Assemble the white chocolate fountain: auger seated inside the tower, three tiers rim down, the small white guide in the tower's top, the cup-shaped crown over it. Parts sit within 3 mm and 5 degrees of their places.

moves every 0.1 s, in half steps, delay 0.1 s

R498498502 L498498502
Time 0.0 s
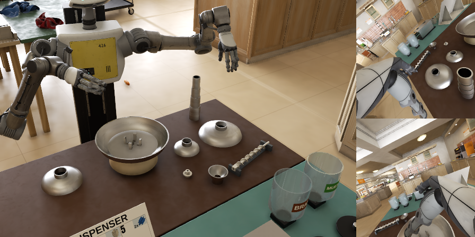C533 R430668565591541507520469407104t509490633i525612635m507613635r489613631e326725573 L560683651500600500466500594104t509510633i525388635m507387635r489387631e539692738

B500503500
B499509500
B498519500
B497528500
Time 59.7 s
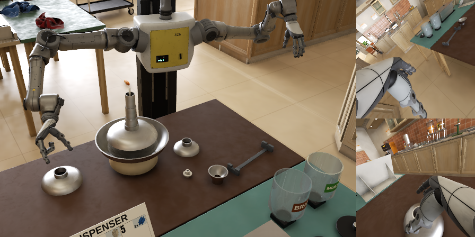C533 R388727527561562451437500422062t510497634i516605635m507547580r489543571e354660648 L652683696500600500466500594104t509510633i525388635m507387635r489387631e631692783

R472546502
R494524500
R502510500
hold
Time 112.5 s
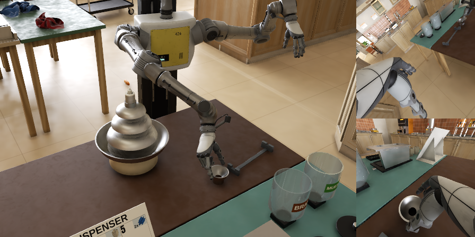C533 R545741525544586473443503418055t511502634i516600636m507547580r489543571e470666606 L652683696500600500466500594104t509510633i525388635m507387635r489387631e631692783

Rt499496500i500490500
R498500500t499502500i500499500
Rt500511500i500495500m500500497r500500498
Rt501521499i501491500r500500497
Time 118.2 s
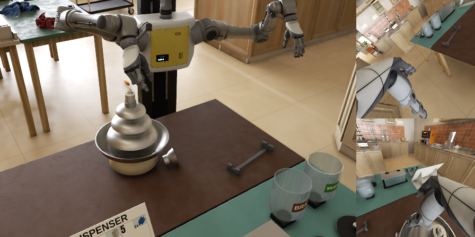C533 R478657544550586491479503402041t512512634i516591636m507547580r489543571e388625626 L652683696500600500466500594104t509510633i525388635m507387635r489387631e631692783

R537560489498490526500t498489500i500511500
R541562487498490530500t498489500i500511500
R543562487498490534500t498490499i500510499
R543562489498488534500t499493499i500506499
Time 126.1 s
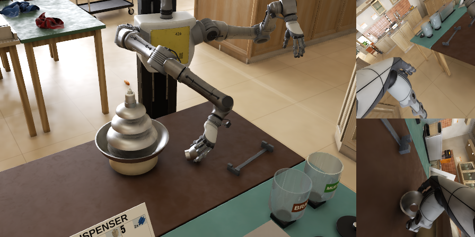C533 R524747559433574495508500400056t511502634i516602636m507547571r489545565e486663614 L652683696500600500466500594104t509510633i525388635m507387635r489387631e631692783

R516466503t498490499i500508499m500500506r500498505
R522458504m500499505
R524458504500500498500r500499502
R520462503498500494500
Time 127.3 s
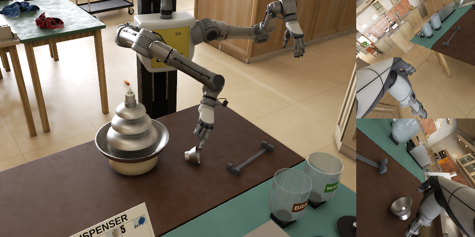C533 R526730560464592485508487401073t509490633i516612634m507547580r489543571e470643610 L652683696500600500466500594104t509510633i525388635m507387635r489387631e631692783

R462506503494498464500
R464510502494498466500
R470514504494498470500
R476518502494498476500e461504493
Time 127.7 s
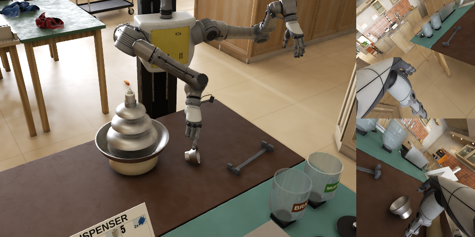C533 R520732560489597480505480402073t509490633i516612634m507547580r489543571e453639606 L652683696500600500466500594104t509510633i525388635m507387635r489387631e631692783

R484518501497500482500
R492516501497500488500
R496510500498500494500
R496506500
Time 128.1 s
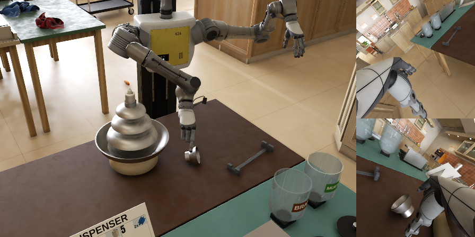C533 R518736560500597477504477403073t509490633i516612634m507547580r489543571e447641605 L652683696500600500466500594104t509510633i525388635m507387635r489387631e631692783

hold
hold
hold
R498510498500506500500t501505500i500493501
R497522492502512500500t501508501i500489501
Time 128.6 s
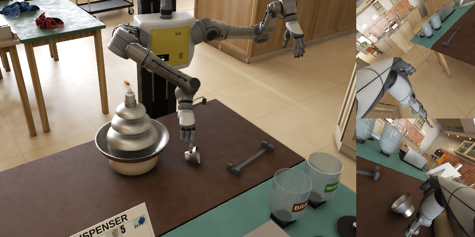C533 R518737560501597477503477403073t509490633i516612634m507547580r489543571e446641604 L652683696500600500466500594104t509510633i525388635m507387635r489387631e631692783

R497530490502514500500t502510500i500488500
R497532488502516500500t502510500i500490500
R497532488502516500500t502511500i500490500
R497530490502516500500t502510500i500490500
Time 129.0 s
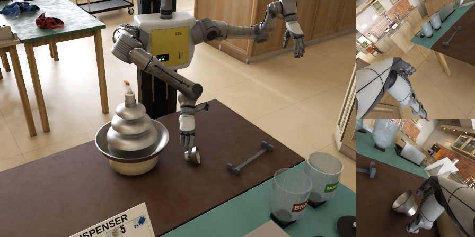C533 R518743558498598479493479403054t511502634i516598635m507547580r489543571e451647603 L652683696500600500466500594104t509510633i525388635m507387635r489387631e631692783

R497522492502512498500t502511500i500489500
R496516496500508498500t502511500i500489500
R498508498500504500500t502511500i500489500
Rt501509500i500490500
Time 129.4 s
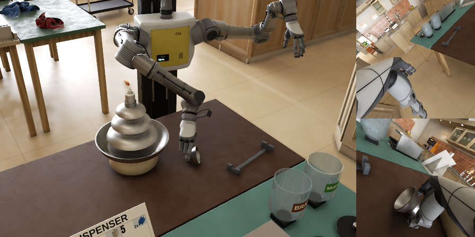C533 R517749556497598480484480403034t513515634i516584635m507547580r489543571e454652603 L652683696500600500466500594104t509510633i525388635m507387635r489387631e631692783

Rt501507500i500495500
Rt500501500i501495499
Rt500512497i502484496m500500497r500500497
R498498502t501523494i503474492
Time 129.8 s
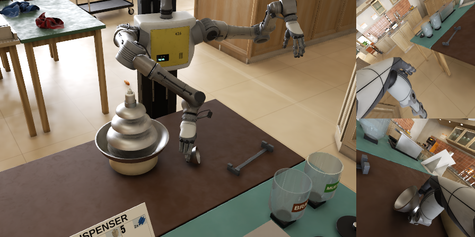C533 R517749556497598481484480403027t514520634i516579636m507547580r489543571e454653603 L652683696500600500466500594104t509510633i525388635m507387635r489387631e631692783

R498492502t502526493i503474492m500500496r500500497
R498482500t503529493i504473492m500500497r500500497
R498466500t502529493m500500497r500500497
R498454502t502529493m500500497r500500497
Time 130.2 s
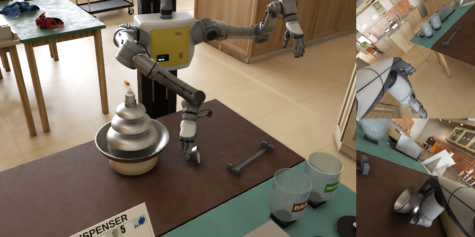C533 R517748556497598481484480403025t514520634i516576635m507547576r489543567e454652603 L652683696500600500466500594104t509510633i525388635m507387635r489387631e631692783

R498448502t503529493m500500497r500501497
R496450500t502529493m500500497r500501497
R496464500t503529493m500500497r500501497
R498480502t503529493m500500497
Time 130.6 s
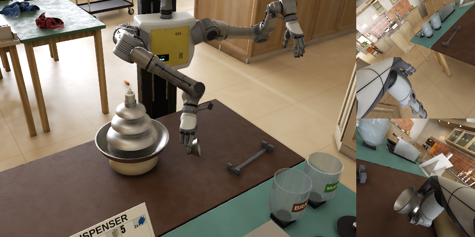C533 R517737556497598480484480403025t514520634i518576635m507547572r489544563e451645604 L652683696500600500466500594104t509510633i525388635m507387635r489387631e631692783

Rt503529493m500501497r500501498
R498496500t503529493
Rt503529493m500501499r500502499
Rt503529493m500501499
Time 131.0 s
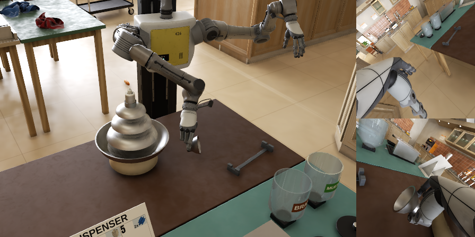C533 R517735556497598481484480403026t514520634i518576635m507548568r489546560e451644604 L652683696500600500466500594104t509510633i525388635m507387635r489387631e631692783

Rt503529493
R494492500t503529493
R488482501t503529493
R482464497500502496500t503529493
R478446494497502492500t503529493
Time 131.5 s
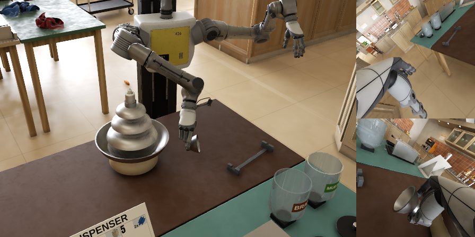C533 R516732555497598481483480403026t514520634i518576635m507549567r489547560e449642604 L652683696500600500466500594104t509510633i525388635m507387635r489387631e631692783

R475426486495504482500t503529493
R477410480494506474500t504529493
R476402476492506468500t504529493
R478398475490506465500t504529493
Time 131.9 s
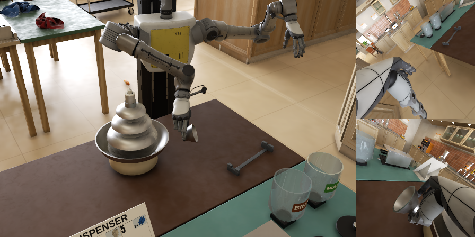C533 R512716551511597476477479405026t514520634i518576635m507549567r489547560e438635606 L652683696500600500466500594104t509510633i525388635m507387635r489387631e631692783

R476398478489508463500t504529493
R475398480491508463500t504529493e435470522
R469398482492508464500t504529493
R461400487490508465500t504529493
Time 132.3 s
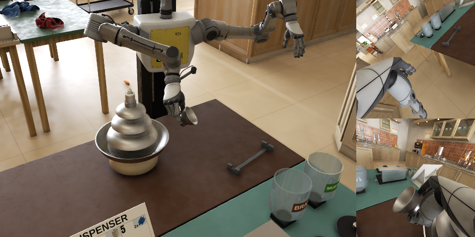C533 R508693546535588468466481408026t514520634i518576635m507549567r489547560e422627610 L652683696500600500466500594104t509510633i525388635m507387635r489387631e631692783

R453404491489508463500t504529493
R446406496489508463500
R436412500491508463500
R430420507492508464500
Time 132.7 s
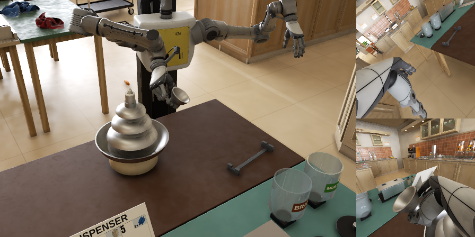C533 R498672544555573459455484412026t514520634i518576635m507549567r489547560e405624617 L652683696500600500466500594104t509510633i525388635m507387635r489387631e631692783

R421428513490508465500
R415436520489508463500e412508554
R407450524491508463500e410514562
R402462529492508464500
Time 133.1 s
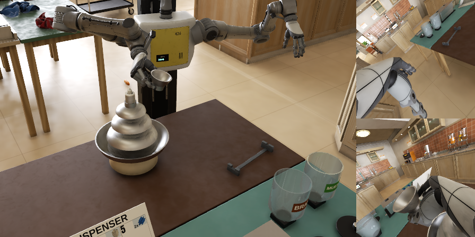C533 R482656546570552451446492416026t514520634i518576635m507549567r489547560e385625628 L652683696500600500466500594104t509510633i525388635m507387635r489387631e631692783

R404480533492508466500
R410498532492506470500
R428516527493504478500
R445532522495504486500
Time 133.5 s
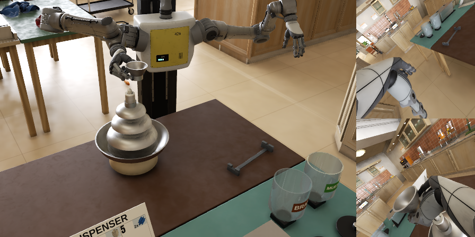C533 R462652553577531444441500419026t514520634i518576635m507549567r489547560e366631643 L652683696500600500466500594104t509510633i525388635m507387635r489387631e631692783

R467534512497502492500
R484530507
R494518502
R498508502
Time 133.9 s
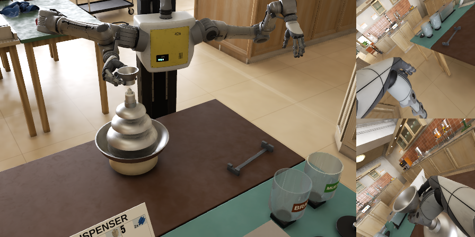C533 R456659555578526443440502420026t514520634i518576635m507549567r489547560e360635649 L652683696500600500466500594104t509510633i525388635m507387635r489387631e631692783

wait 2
R498498502
hold
R498500500502500500500t506529492
R500506500506500504500
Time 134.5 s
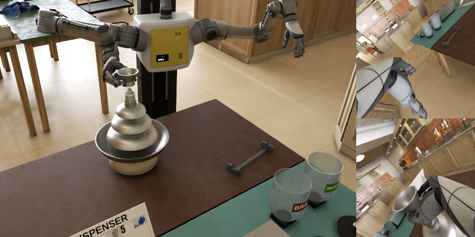C533 R456659555578526443440502420026t514520634i518576635m507549567r489547560e360636649 L652683696500600500466500594104t509510633i525388635m507387635r489387631e631692783

R502512500508500505500
R502520502506500506500
R500528502
R498526502
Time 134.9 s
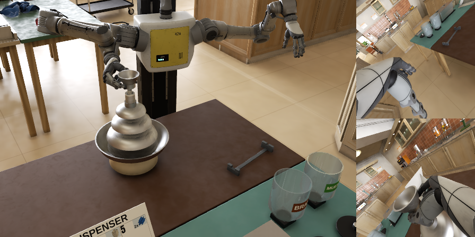C533 R457663555577532444440504420026t514521634i518577635m507549567r489547560e361635647 L652683696500600500466500594104t509510633i525388635m507387635r489387631e631692783

R496522502
R498514502
R500508502
R498506502t506528493
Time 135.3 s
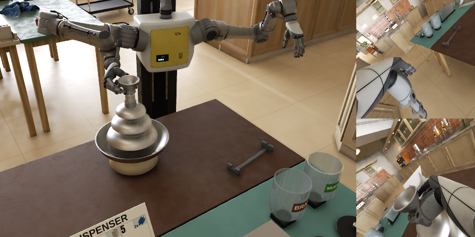C533 R456668555577532444440504420026t514521634i518577635m507549567r489547560e361636646 L652683696500600500466500594104t509510633i525388635m507387635r489387631e631692783

R498504502t507528493
R498504502t507529493i502473492
R498504502t507529493
R498504502t507529493
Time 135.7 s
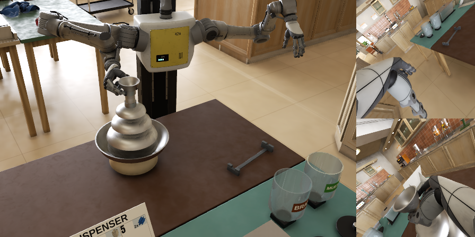C533 R457669555577532444440504420026t514521634i517577635m507549567r489547560e361637646 L652683696500600500466500594104t509510633i525388635m507387635r489387631e631692783

R498504502t507528493
R498506502t507528493
R498508500t507528493
R498510500t507528493
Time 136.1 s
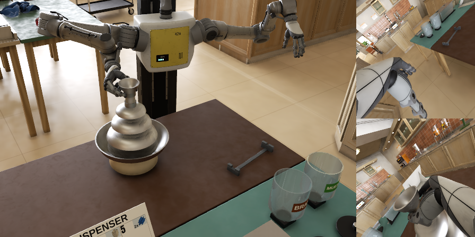C533 R457671555577532444440504420026t514521634i515577635m507549567r489547560e361637646 L652683696500600500466500594104t509510633i525388635m507387635r489387631e631692783

R498510502t507528493e504496496
R498508502e506494496
R498504502
hold
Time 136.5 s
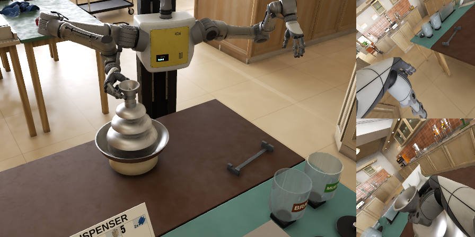C533 R457673555577532444440504420026t514521634i515577635m507549567r489547560e362637645 L652683696500600500466500594104t509510633i525388635m507387635r489387631e631692783

R498502500
hold
hold
Rt504522495i503479495
R498504502t501507499i501493499
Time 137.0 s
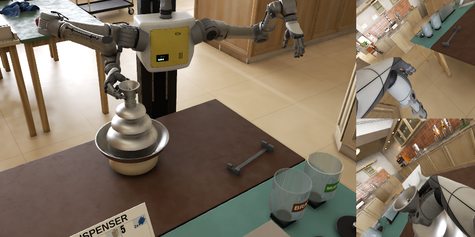C533 R457673555577532444440503420026t514521634i515577635m507549567r489547560e362637645 L652683696500600500466500594104t509510633i525388635m507387635r489387631e631692783

Rt500499500i500501500
hold
hold
R496498502t500499500i500501500
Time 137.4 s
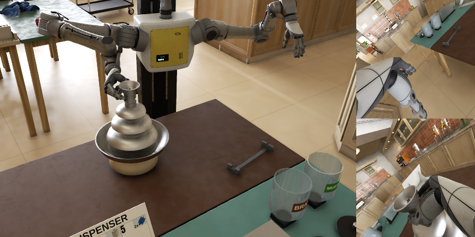C533 R457674555577532444440504420029t513519634i515579635m507549567r489547560e362637645 L652683696500600500466500594104t509510633i525388635m507387635r489387631e631692783

R490494507t500498500i500502500
R483490513t499494500i500507500m500499504r500499503
R470482524t499493500i501509500m500499506r500499505
R454476535t499492500i501511500m500500506r500499506
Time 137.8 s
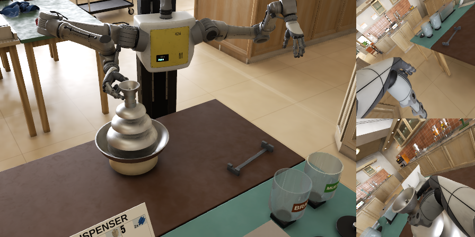C533 R454672556577532444440504420035t513515634i515584635m507548570r489546562e361637647 L652683696500600500466500594104t509510633i525388635m507387635r489387631e631692783

R441466548t499491500i501510500m500500507r500499506
R436458557i500508500m500500506r500499505
R444456558m500499505r500498504
R456458555
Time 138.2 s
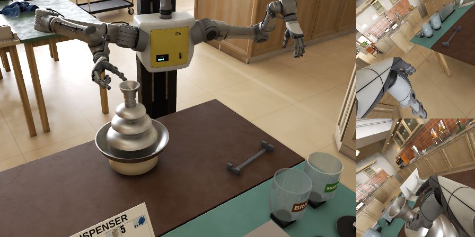C533 R442665567576532444440504420050t511505634i516596635m507547578r489545569e351639664 L652683696500600500466500594104t509510633i525388635m507387635r489387631e631692783

R467466542
R476478528
R485488515
R492494507
